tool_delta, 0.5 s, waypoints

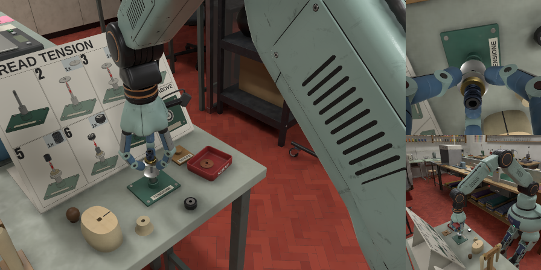R -115 451 549, 0 100 1, 7 1 -100, 26, tips 0 -21 146, 19 10 146, -18 10 146. Base. Camera 527, -1 58 82, 100 1 0

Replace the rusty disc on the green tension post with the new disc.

R500500518500500500485t500507497i489494495m510496496 B500500500
